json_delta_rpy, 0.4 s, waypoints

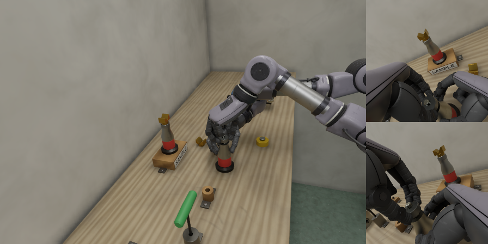R 660 178 67, -31 84 -45, 94 34 0, 31, tips 15 23 124, 22 68 125, 5 72 125, -12 43 56, -28 40 51. L 658 182 116, -1 -1 -100, -86 -52 1, 22, tips 15 -28 124, 22 -65 126, 5 -64 125, -12 -41 58, -27 -39 53. Base. Camera 415 735 522, 49 -72 -49, -86 -50 -13

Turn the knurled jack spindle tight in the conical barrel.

{"right": {"position": {"x": -0.5, "y": 0.5, "z": -0.9}, "grip": 0.17, "thumb": {"thumb_x": 2.5, "thumb_y": 29.9, "thumb_z": -10.0}, "index": {"index_x": -0.9, "index_y": -16.9, "index_z": -4.7}, "middle": {"middle_x": 0.0, "middle_y": -14.0, "middle_z": -4.2}, "ring": {"ring_x": 0.1, "ring_y": 0.1, "ring_z": 0.0}, "little": {"little_x": 0.2, "little_y": 0.1, "little_z": 0.0}}, "left": {"position": {"x": 0.5, "y": -0.7, "z": -0.1}, "rotation": {"roll": 0.4, "pitch": -0.2, "yaw": -52.2}, "grip": 0.07, "thumb": {"thumb_x": 4.0, "thumb_y": -28.9, "thumb_z": -10.0}, "index": {"index_x": -1.0, "index_y": 17.0, "index_z": -6.0}, "middle": {"middle_x": 0.0, "middle_y": 10.9, "middle_z": -5.1}, "ring": {"ring_x": 0.0, "ring_y": -1.2, "ring_z": -1.4}, "little": {"little_x": -0.1, "little_y": -1.3, "little_z": -1.6}}, "base": {"forward": 0.1, "left": 0.1, "turn_left": 0.0}}
